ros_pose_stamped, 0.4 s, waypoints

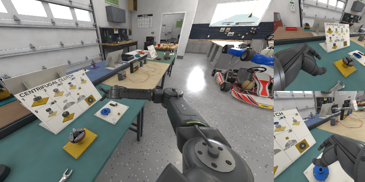R 666 -216 151, 51 51 -69, 71 -70 0, 18, tips 12 18 104, 12 61 106, 6 37 62, -8 34 55, -18 33 50. L 431 232 203, 20 -72 -67, -97 -26 -1, 18, tips 13 -18 105, 12 -61 106, 5 -37 62, -8 -33 55, -18 -33 50. Base. Camera 120 -59 545, 63 -55 -54, -66 -75 0
right_pose: {position: {x: 0.6661, y: -0.2163, z: 0.1510}, orientation: {x: -0.849, y: -0.354, z: -0.363, w: 0.151}}
right_gripper: {position: 0.0183}
right_thumb: {thumb_x: 0.0123, thumb_y: 0.0178, thumb_z: 0.1043}
right_index: {index_x: 0.0122, index_y: 0.0610, index_z: 0.1058}
right_middle: {middle_x: 0.0056, middle_y: 0.0365, middle_z: 0.0619}
right_ring: {ring_x: -0.0080, ring_y: 0.0341, ring_z: 0.0555}
right_little: {little_x: -0.0181, little_y: 0.0328, little_z: 0.0496}
left_pose: {position: {x: 0.4315, y: 0.2318, z: 0.2025}, orientation: {x: 0.724, y: -0.557, z: 0.325, w: 0.246}}
left_gripper: {position: 0.0181}
left_thumb: {thumb_x: 0.0126, thumb_y: -0.0181, thumb_z: 0.1046}
left_index: {index_x: 0.0123, index_y: -0.0607, index_z: 0.1058}
left_middle: {middle_x: 0.0053, middle_y: -0.0369, middle_z: 0.0620}
left_ring: {ring_x: -0.0082, ring_y: -0.0335, ring_z: 0.0553}
left_little: {little_x: -0.0182, little_y: -0.0329, little_z: 0.0497}
base: {forward: 0.0000, left: 0.0000, turn_left: 0.000}

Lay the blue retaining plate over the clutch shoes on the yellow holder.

right_pose: {position: {x: 0.6657, y: -0.2179, z: 0.0703}, orientation: {x: -0.849, y: -0.353, z: -0.363, w: 0.151}}
right_gripper: {position: 0.0358}
right_thumb: {thumb_x: 0.0123, thumb_y: 0.0058, thumb_z: 0.1043}
right_index: {index_x: 0.0122, index_y: 0.0720, index_z: 0.1048}
right_middle: {middle_x: 0.0056, middle_y: 0.0358, middle_z: 0.0614}
right_ring: {ring_x: -0.0080, ring_y: 0.0341, ring_z: 0.0556}
right_little: {little_x: -0.0180, little_y: 0.0329, little_z: 0.0497}
left_pose: {position: {x: 0.4317, y: 0.2317, z: 0.2025}, orientation: {x: 0.724, y: -0.557, z: 0.326, w: 0.246}}
left_thumb: {thumb_x: 0.0128, thumb_y: -0.0179, thumb_z: 0.1046}
left_index: {index_x: 0.0127, index_y: -0.0607, index_z: 0.1057}
left_middle: {middle_x: 0.0052, middle_y: -0.0366, middle_z: 0.0615}
left_ring: {ring_x: -0.0082, ring_y: -0.0335, ring_z: 0.0549}
left_little: {little_x: -0.0178, little_y: -0.0330, little_z: 0.0493}
